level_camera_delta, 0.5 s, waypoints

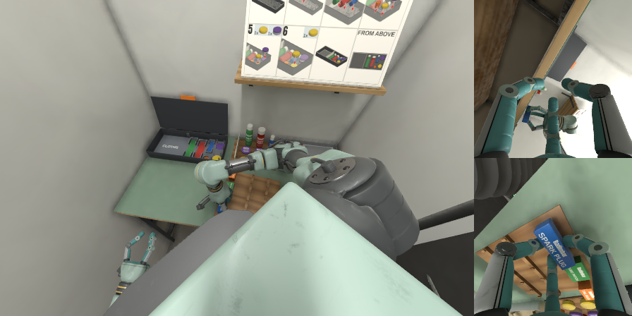R -54 698 289, 17 98 -5, -26 9 96, 29, tips 0 -22 145, 23 13 146, -17 8 144. L -360 727 158, 12 0 99, -87 -49 10, 33, tips 0 25 147, 21 -12 147, -22 -12 147. Base. Head -42 52. Camera 1539, 0 79 61, 100 0 0

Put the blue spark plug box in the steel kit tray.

R505476501501499502485t500505497i486493494m508497497 L500500500500500500501t500500500i500500500m500500500 B500500500
